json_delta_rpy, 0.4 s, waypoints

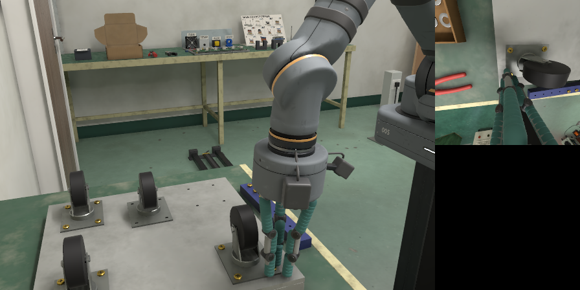R 530 207 826, 4 -4 -100, 68 -73 6, 16. Base. Camera 754 651 1215, -26 -90 -36, -96 29 -2

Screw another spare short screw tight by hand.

{"arm": {"position": {"x": -0.2, "y": -0.1, "z": -0.2}, "rotation": {"roll": 0.0, "pitch": 0.2, "yaw": -0.4}, "grip": 0.00}, "base": {"forward": 0.0, "left": -0.6, "turn_left": 0.0}}
